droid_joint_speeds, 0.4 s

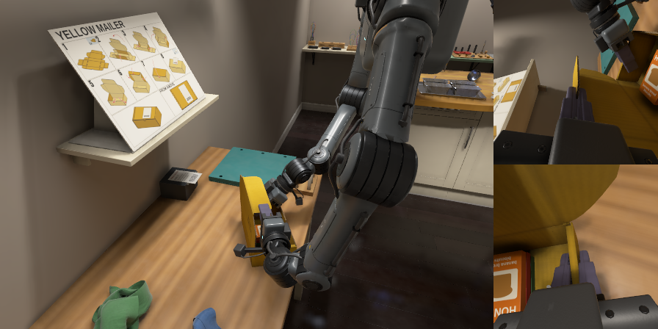R joints 3 1 -69 65 30 -26 22, 359 99 863, 64 29 -71, 41 -91 0, 13. L joints 10 58 -88 73 49 60 -34, 295 271 1013, 41 -91 0, 3 2 -100, 2. Torso joints 764. Base. Camera 158 954 1569, 23 -83 -51, -97 -26 0

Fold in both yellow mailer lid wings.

[0.00, 0.00, 0.00, 0.00, 0.00, 0.00, 0.00, 1.00, 0.00, 0.04, 0.03, 0.05, -0.08, 0.01, 0.17, 1.00, 0.000, 0.000, 0.000, 0.000]
